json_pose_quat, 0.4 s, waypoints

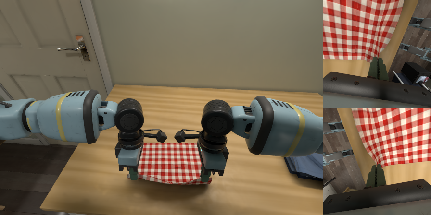R 422 -107 845, -24 -1 -97, 97 3 -24, 2. L 414 108 839, -28 -1 -96, -96 -3 28, 2. Base. Head 5 40. Camera 208 7 1293, 76 6 -65, 8 -100 0
{"right": {"position": [0.422, -0.107, 0.845], "rotation": [0.084, -0.692, -0.712, 0.087], "gripper": 0.002}, "left": {"position": [0.414, 0.108, 0.839], "rotation": [0.100, 0.712, -0.688, -0.099], "gripper": 0.002}, "base": [0.000, 0.000, 0.000], "head": [0.081, 0.701]}

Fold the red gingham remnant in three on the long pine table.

{"right": {"position": [0.461, -0.104, 0.849], "rotation": [0.109, -0.681, -0.715, 0.118], "gripper": 0.000}, "left": {"position": [0.448, 0.112, 0.840], "rotation": [0.133, 0.714, -0.675, -0.128], "gripper": 0.001}, "head": [0.080, 0.700]}
